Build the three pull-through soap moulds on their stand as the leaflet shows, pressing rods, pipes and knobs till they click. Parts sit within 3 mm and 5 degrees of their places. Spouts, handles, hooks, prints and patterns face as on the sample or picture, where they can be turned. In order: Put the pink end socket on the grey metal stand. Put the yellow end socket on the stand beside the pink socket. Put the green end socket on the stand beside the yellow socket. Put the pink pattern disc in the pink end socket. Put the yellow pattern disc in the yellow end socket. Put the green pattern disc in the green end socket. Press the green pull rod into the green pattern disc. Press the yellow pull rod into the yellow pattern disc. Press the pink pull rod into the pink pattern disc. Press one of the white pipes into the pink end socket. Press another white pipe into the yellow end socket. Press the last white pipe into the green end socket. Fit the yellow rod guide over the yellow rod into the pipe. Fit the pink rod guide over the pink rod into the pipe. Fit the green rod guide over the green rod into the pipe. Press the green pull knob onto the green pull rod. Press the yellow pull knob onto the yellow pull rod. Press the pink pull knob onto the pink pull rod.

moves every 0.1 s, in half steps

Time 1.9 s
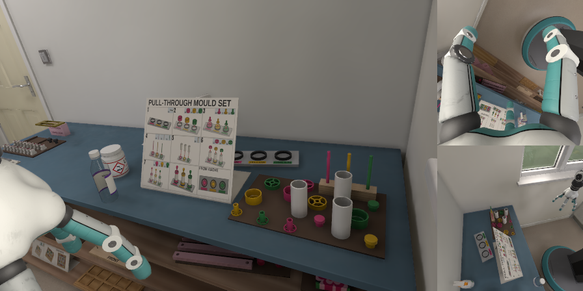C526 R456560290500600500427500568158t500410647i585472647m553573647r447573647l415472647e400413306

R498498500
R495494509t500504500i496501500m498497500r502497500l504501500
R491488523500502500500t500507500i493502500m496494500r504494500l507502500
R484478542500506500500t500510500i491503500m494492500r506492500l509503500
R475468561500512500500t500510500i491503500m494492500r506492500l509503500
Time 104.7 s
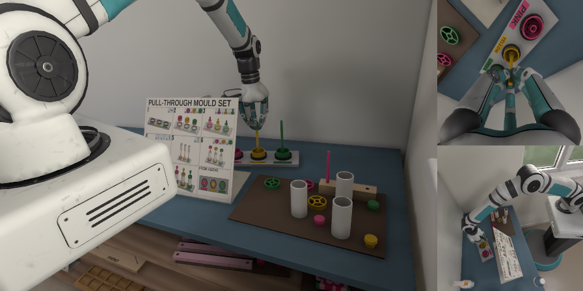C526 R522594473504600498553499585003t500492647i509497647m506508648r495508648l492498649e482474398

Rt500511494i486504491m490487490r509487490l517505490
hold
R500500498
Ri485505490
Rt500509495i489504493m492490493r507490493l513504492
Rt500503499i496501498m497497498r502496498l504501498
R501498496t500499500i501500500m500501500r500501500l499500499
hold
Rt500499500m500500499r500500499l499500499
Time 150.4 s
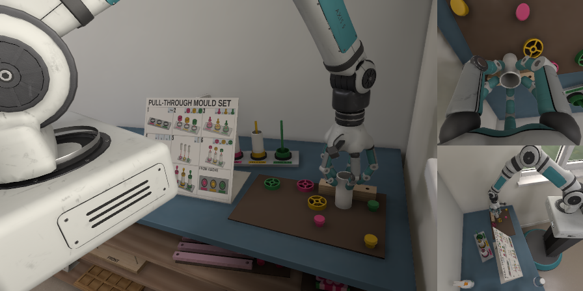C526 R568606398500600500505500600040t500472647i527491647m517523646r484523647l473491647e511465365

Rt500505500i495502500m497497500r503496500l505502500
Rt500502499i497501499m498498499r502497499l503501499
Rt500506497i491502496m495492496r506492496l509503496
Rt500510495i486504492m492488493r509487492l514504492
R500488500t500510495i485505492m491487493r509487492l515505492
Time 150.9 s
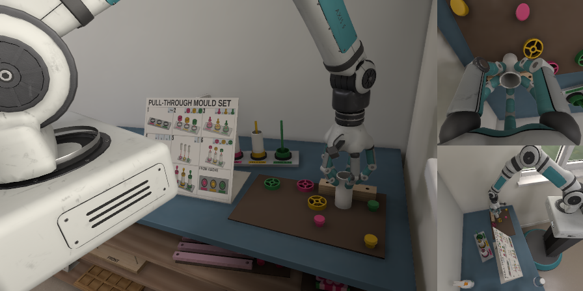C526 R568606398500600500505500600034t500475646i524492646m515521646r486520646l476492646e511465365

R500470500
R495454507
R491444523
R484442542t500511495i484505492m491487492r510486492l515505492
R477446561m490486492l516505492
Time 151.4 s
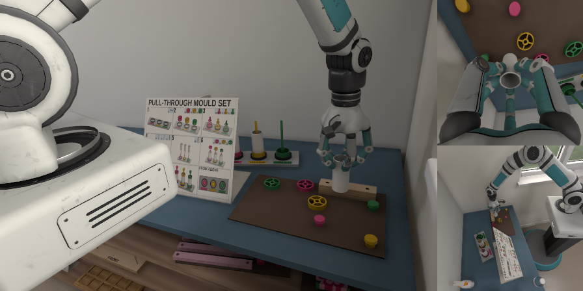C526 R566594404500600500505500600034t500475646i524492646m515520646r486520646l477492646e506458365

R471448575
R468446582i483506491
R470442584
R468442584
R468442584
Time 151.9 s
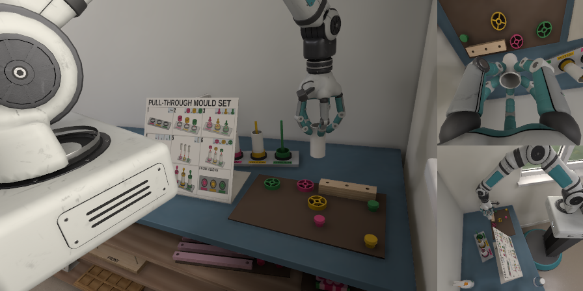C526 R558580426500600500505500600033t500475646i524492646m515520646r486520646l477492646e497455372

R469442586
R470442584
R468442584
R468442584
R470444584
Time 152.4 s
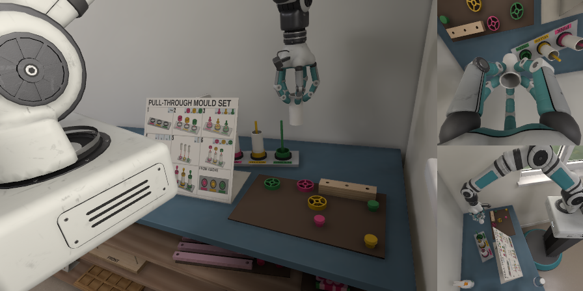C526 R549564450500600500505500600033t500475646i524492646m515520646r486520646l477492646e491456380

R470464581
R473496575
R480520556
R489530531
R497528510
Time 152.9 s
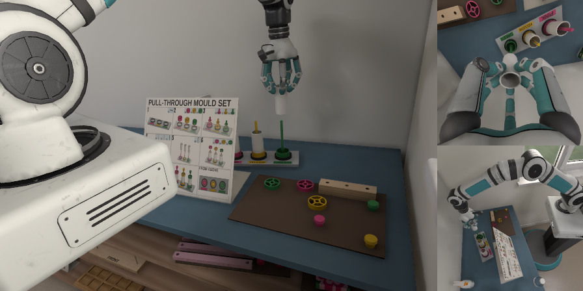C526 R543564468500600500505500600033t500475646i524492646m515520646r486520646l477492646e489465389

R498518500
R498508498
hold
hold
R501498496
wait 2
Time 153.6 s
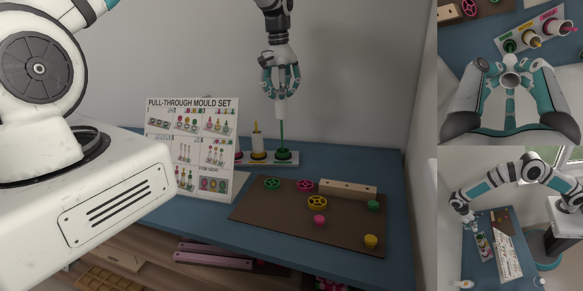C526 R543567468500600500505500600033t500475646i524492646m515520646r486520646l477492646e489466389

hold
R501496496
R501496494
hold
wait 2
R500520498
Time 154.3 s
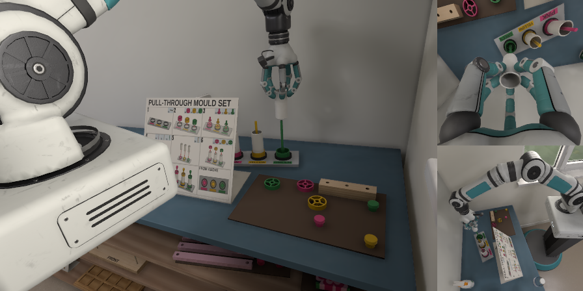C526 R543567468500600500505500600033t500475646i524492646m515520646r486520646l477492646e489466389

R500546498
R500568498
R498578498
R498584498
R500582498
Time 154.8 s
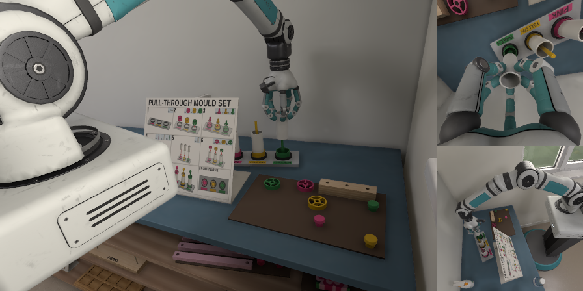C526 R543588468500600500505500600033t500475646i524492646m515520646r486520646l477492646e492475393

R500568498
R501550496
R499530496
R499518496
R500506498
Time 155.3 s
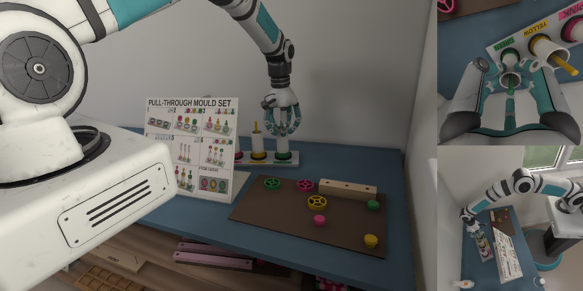C526 R543599468500600500505500600033t500475646i524492646m515520646r486520646l477492646e493483395

Rt500509496i486506493m493488494r509489493l513505494
Rt500507496i489505494m494490495r507491494l510504495
hold
R500498498r507491495
R500508498t500508497
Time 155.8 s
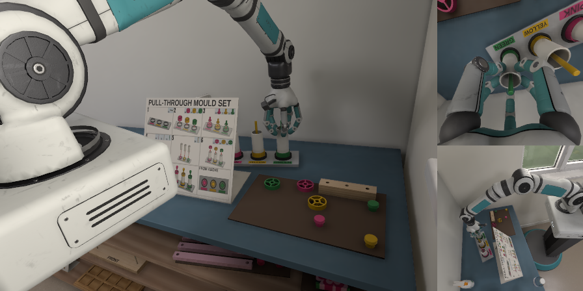C526 R543599468500600500505500600034t500475646i524492646m515520646r486520646l477493646e494483395

R498518498
R498522498
R499520496
R497524493i488505494r507490494l511504495
R497532492t500509496i486505494m492488494r508488494l513504494
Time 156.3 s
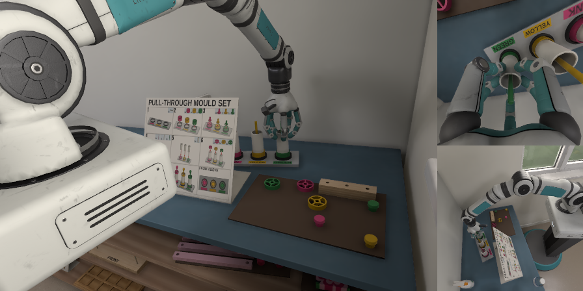C526 R543603468500600501505499600033t500475646i524492645m515520645r486520645l477493645e494486396

R497532493t500511495i484505493m491488493r509487493l515505493
R497534493i483505492m490487492r509486492l516505492
hold
R497530492
R497514493
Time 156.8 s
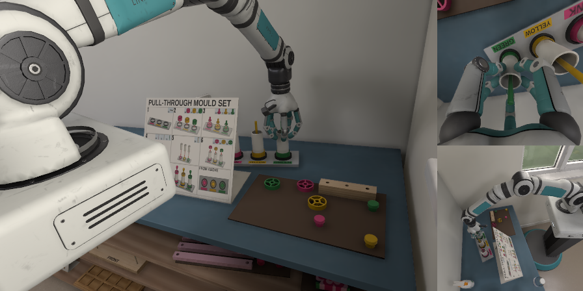C526 R543603468500600501505499600033t500475645i524492645m515520645r486520645l477492645e494487396

R499496496
R498494498
hold
R499496496
hold
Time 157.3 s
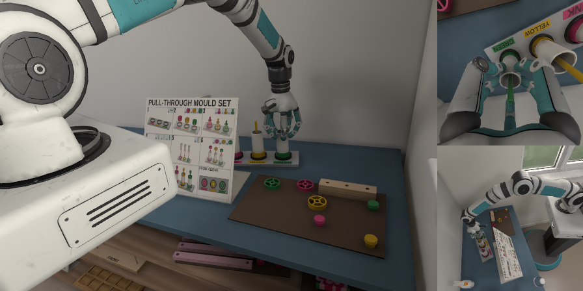C526 R543603468500600500505500600033t500475646i524492646m515520645r486519645l477492645e494485396

hold
Ri484505492m491488493r509487493l515505492
Rt500505498i492503497m496494497r505494497l507503497
Rt500499500i500500501m500499500r500499500l501500500
Ri501500500m500501500r500500499l499500500
hold
Rt500500499i500500499m500501499r500500499l499500499
Rt500499500i501499500m501501500r499501500
Rt500494500i505498500m503504500r496505500l494498500
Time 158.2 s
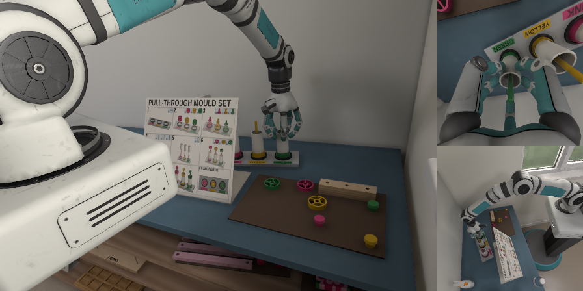C526 R543603468500600500505500600038t500473646i526491646m516522645r484521645l475492645e494485396

R500494498t500491501i509497500m505507501r494508501l491497501
R500480498i507498500
R501460496
R500434498
R501414494l499500500
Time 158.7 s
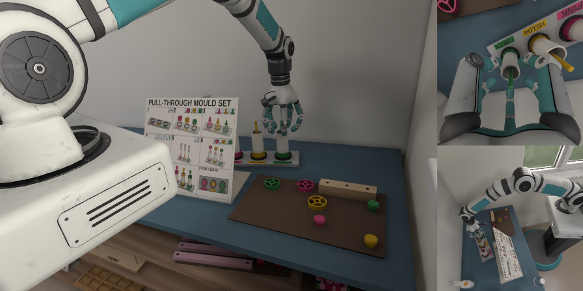C526 R543595468500600500505500600056t500464647i534489646m521529646r479529646l466489646e493480394

R501412480500498500500m501501500
R504424460500494500500
R509462437500486502500
R512502417500482502500
R513534409500478500500
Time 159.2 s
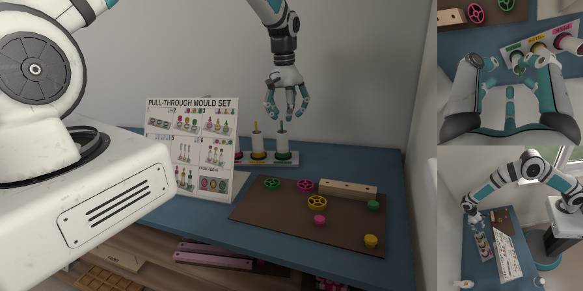C526 R544581455499600501496499600057t500464647i534489646m522530646r479529646l466489646e492464386

R512546407498474500500
R512550407498472500500
R511550409500470500500
R512550407500470500500
R512552407500470500500
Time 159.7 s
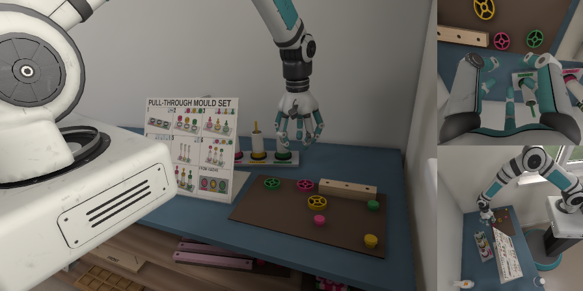C526 R548595430499600500469500595057t500464647i534489646m522530646r479529646l466489646e497460378

R514550407500472498500
R511550409500474498500
R510548415500478500500
R509544423498482500500
R509532441498488500500
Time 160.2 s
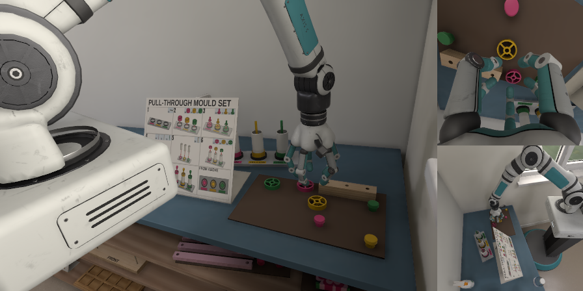C526 R551609407500600500448500586057t500464647i534489646m522530646r479529646l466489646e505462371

R504520460500492500500
R501510476
R500506486
hold
hold
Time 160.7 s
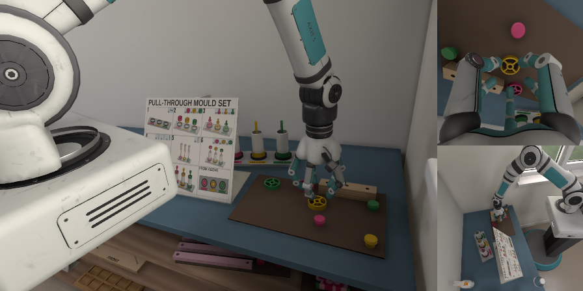C526 R552612401500600500445500584057t500464647i534489646m522530646r479529646l466489646e507463369

R500498498
hold
R500500498
R500518498
R498538498
R498542500
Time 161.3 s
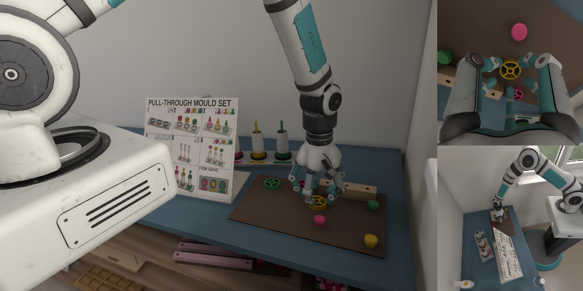C526 R552618400499600500445500584057t500464647i534489646m522530646r479529646l466489646e509466370

R500534500
R500522498
R498512498
R498506498
hold
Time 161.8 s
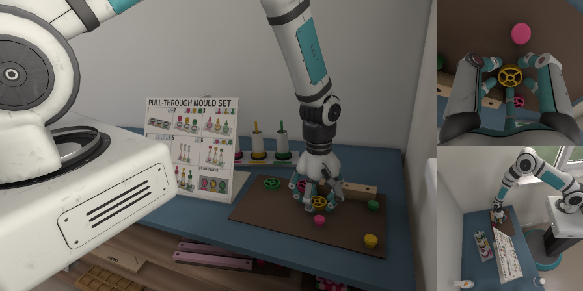C526 R552623400500600500446500584057t500464647i534489646m522530646r479529646l466489646e511471371

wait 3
R500498500
hold
R498498500
R498498500
hold
hold
Rt500504499i498501500m498498500r502498500l503501500
Rt500506499i494502500m496495500r504495500l504501500
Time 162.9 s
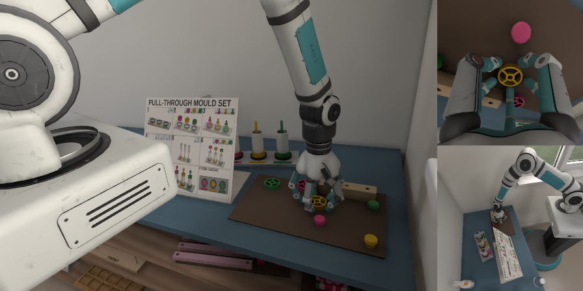C526 R552623401500600500446500584056t500464647i534489646m521529646r479529646l466489646e511471372

Rt500505500i491503500m495493500r503496500l504501500
Rt500504500i496501500m498497500r503496500l504501500
Rt500504500i496501500m498496500r503496500l504502500
Rt500504500m498497500l504502500
Rt500501499i498501499m499499499r501498499l502501499
Rt500504498i493502497m496495497r504494497l506502497
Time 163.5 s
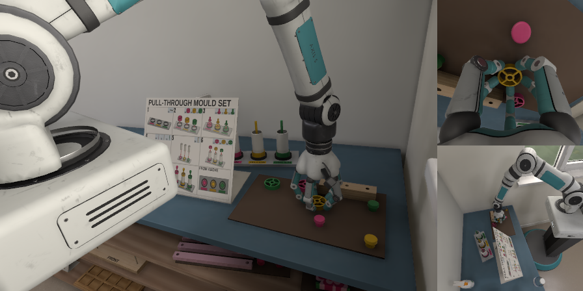C526 R552623401500600500446500584043t500471647i528491647m517524647r483525647l471491647e511471372

Rt500507497i489504495m493491495r507490495l511503495
Rt500508497i489504495r507489495l511503495
R500488500
R500470500
R498452514500502500500
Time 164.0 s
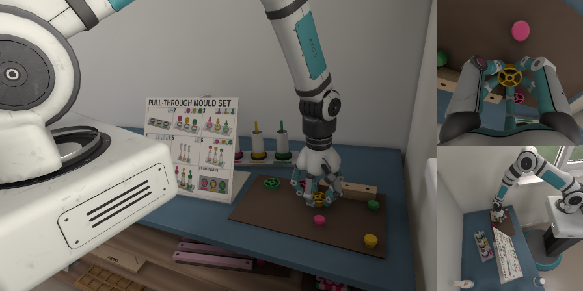C526 R552619401500600500446500584041t500471646i526491646m517523646r483524646l472490646e510469371

R496440540500508500500
R494436566500514500500
R490438583500522500500
R485442591500528500500
R481442592500530500500
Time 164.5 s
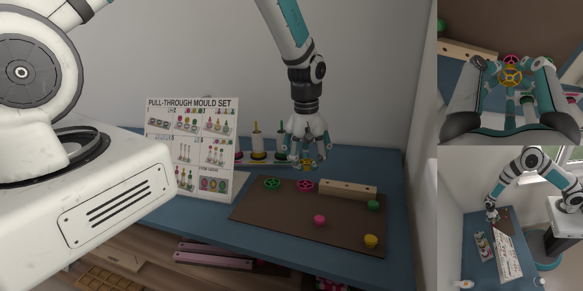C526 R549602422500600500463500593041t500471646i526491646m517523646r483524646l472490646e501462376

R477442590500534500500
R473442587500536500500
R469442586502536500500
R465442586502536500500
R460442583502536502500
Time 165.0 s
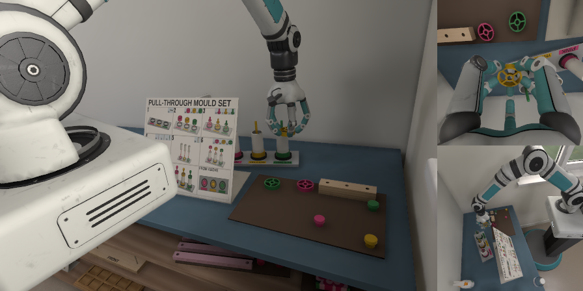C526 R541587446500600500495500600041t500471646i526491646m517523646r483524646l472490646e492460383

R456442580500536502500
R450444578500534500500
R446448577502532500500
R445466573502528500500
R446496565500522500500
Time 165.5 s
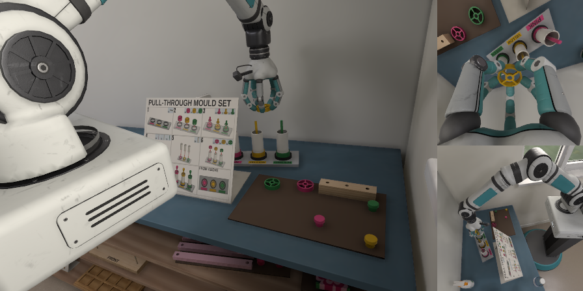C526 R526575468500600500525500597041t500471646i526491646m517523646r483524646l472490646e483461389

R457520548500516500500
R476530525
R491528507502502500500
R498520500
R500508498
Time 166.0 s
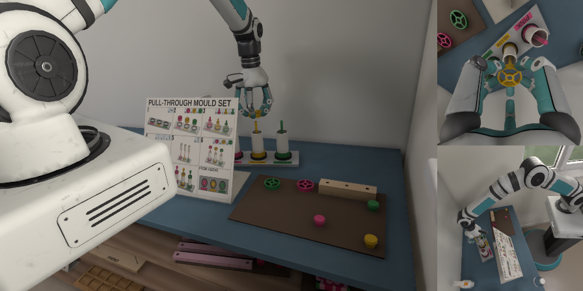C526 R522582473500600500530500595041t500471646i526491646m517523646r483524646l472490646e481467395

R500502498
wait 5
R501496496
hold
R501498496i489502496r507490495l510504496
hold
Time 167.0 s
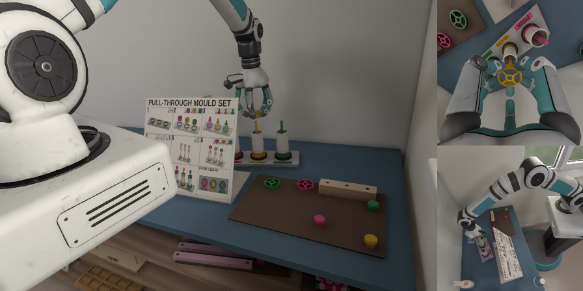C526 R522582473500600500530500595041t500471646i526491646m517523646r483524646l472490646e481467395

hold
R498512498500502500500
R498528498
R498532498
R500524498
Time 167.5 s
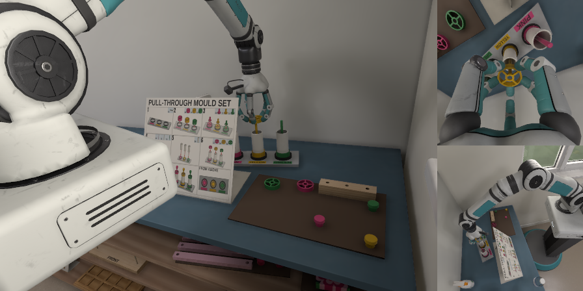C526 R522587473500600500531500595041t500471646i526491646m517523646r483524646l472491646e482470396

R498516498
R500510498
R500504498i490504495r506489494
hold
hold
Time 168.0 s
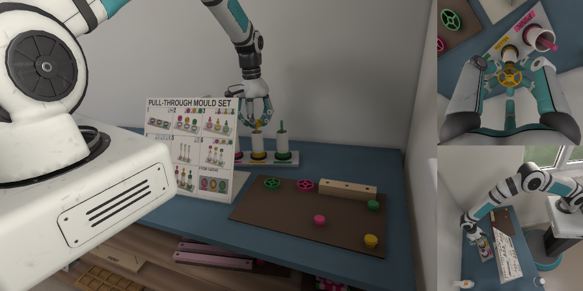C526 R522590473500600500531500595041t500471646i526491646m517523646r483523646l472491646e482472397

R501514496
R501530496
R501536496
R500528498502500500500
R499520496
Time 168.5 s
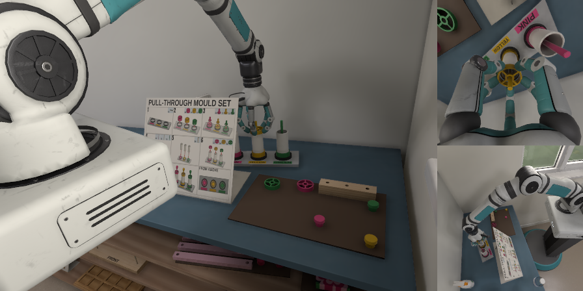C526 R522598473500600500531500595041t500471646i526491646m517523646r483523646l472491646e483476398

R500510498
R500504498
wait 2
R500498498t500504498i495502498m497496498r503495498l505502498
Rt500499500i499500500m500499500r500499500l501500500
Ri501500500m500501500r500501500l499500500
Rm500501500
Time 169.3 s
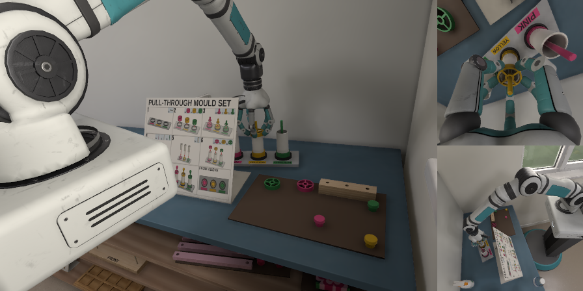C526 R522599473500600500531500595044t500470646i528491646m517524646r482525646l470490646e484477399

Rt500499500i501500500m501501500r500501500l499500500
R498494498m501501500r499501500
R498478498t500495500i505498500m503504500r497504500l495498500
R500456498t500495500i506498500m503505500r496504500
R503430496t500496500r497503500l496499500
R507416491500502500500t500498500
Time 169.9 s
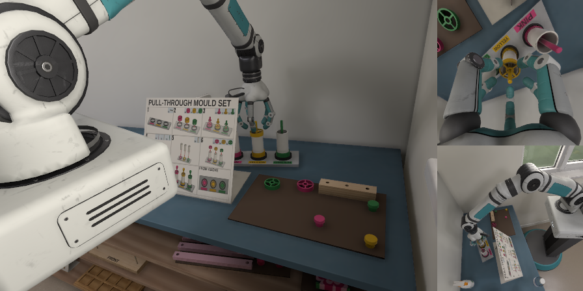C526 R522591473500600500531500595055t500464646i533489646m520528646r479529646l466488646e483472397

R528424474500506500500
R551446455500510502500
R568476435500518502500i501500500m501501500
R572498424500524500500
R565516416498526500500
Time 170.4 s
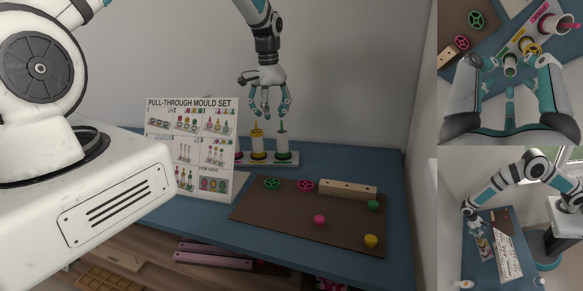C526 R535580460500600501543499590057t500464646i535489646m521530646r478529646l465489646e488462388

R555532413498526500500
R542552417500524500500
R532568422500522500500
R525574423500520498500
R519576424500518498500
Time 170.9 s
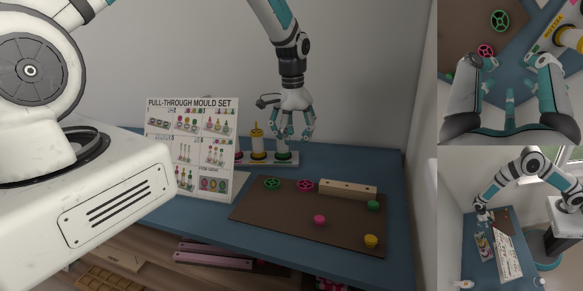C526 R547595438500600500562500578057t500464646i535489646m522530646r478529646l465489646e496463382

R513572425500516500500
R508566430500512500500
R504550446500508500500
R501532464500506500500
R501518478
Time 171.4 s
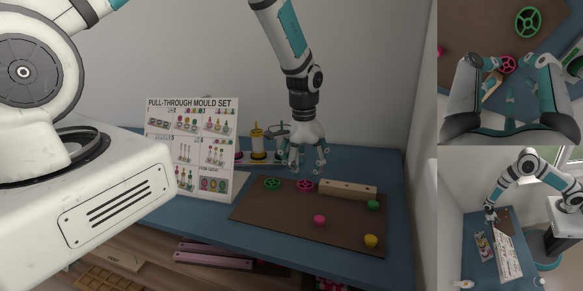C526 R549611423499600500570500571057t500464646i535489646m522530646r478529646l465489646e503468379

R500510486
hold
hold
hold
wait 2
R500498500
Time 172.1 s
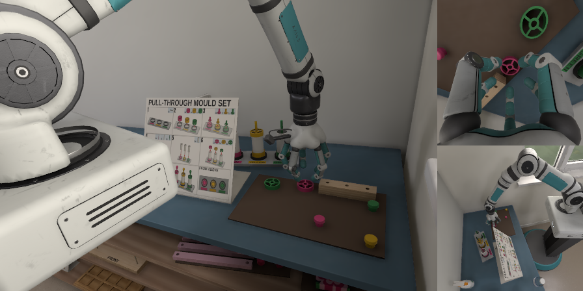C526 R549612421500600500570500571057t500464646i535489646m522530646r478529646l465489646e503468379

hold
hold
hold
R498520498
R498540498
R500544498
